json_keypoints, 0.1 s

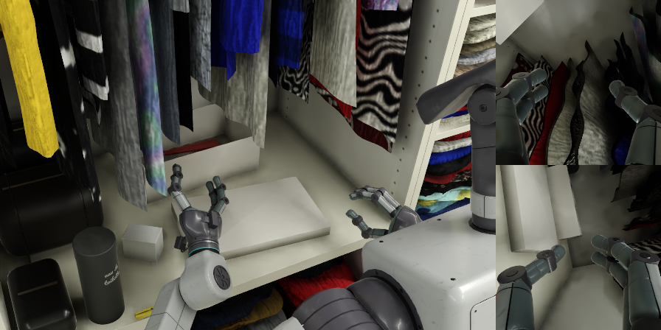R 503 -79 119, 91 42 1, 6 -15 99, 32, tips 0 -25 145, 12 24 146, -12 24 146. L 649 234 190, 91 -30 30, 7 81 59, 77, tips 0 48 146, 12 -46 147, -12 -47 147. Camera -199 585 910, 70 -39 -60, -46 -89 4
{"right": {"points": [394.4, -129.8, 117.9, 501.4, -74.9, 93.6, 504.6, -82.7, 144.6], "thumb": [0.0, -25.0, 145.2], "index": [11.5, 23.6, 146.4], "middle": [-11.5, 24.0, 146.4]}, "left": {"points": [540.5, 269.7, 154.2, 652.5, 273.3, 219.1, 645.9, 194.8, 161.8], "thumb": [0.0, 48.0, 145.8], "index": [11.5, -46.5, 146.9], "middle": [-11.5, -46.6, 146.9]}}

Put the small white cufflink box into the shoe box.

{"right": {"points": [394.5, -129.7, 117.9, 501.6, -74.8, 93.7, 504.7, -82.7, 144.5], "thumb": [0.0, -24.5, 144.9], "index": [11.5, 23.9, 147.1], "middle": [-11.5, 23.5, 146.6]}, "left": {"points": [527.1, 267.4, 155.3, 643.2, 293.7, 206.4, 641.5, 206.9, 161.8], "thumb": [0.0, 47.4, 145.8], "index": [11.5, -46.9, 146.9], "middle": [-11.5, -47.0, 146.9]}}
